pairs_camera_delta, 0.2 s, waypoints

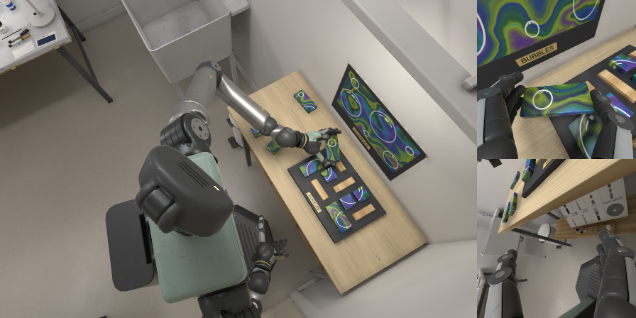R 132 293 1187, 28 -60 75, 56 74 38, 126, tips 0 -75 145, 23 74 147, 0 74 147, -23 74 147. L 385 -47 1194, 90 14 42, -8 98 -17, 105, tips 0 64 145, 23 -60 147, 0 -59 147, -23 -62 146. Base. Camera 1221, -9 -33 -94

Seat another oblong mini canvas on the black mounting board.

R: position x=+0 y=+0 z=+0 | L: position x=+8 y=+15 z=-2 rotation rx=-0.9 ry=-3.2 rz=-8.9 grip=-16 thumb thumb_x=+0 thumb_y=-7 thumb_z=+1 index index_x=+0 index_y=+0 index_z=+0 middle middle_x=+0 middle_y=+0 middle_z=+0 ring ring_x=+0 ring_y=+5 ring_z=+1 | base forward=+0 left=+0 turn_left=+0.0
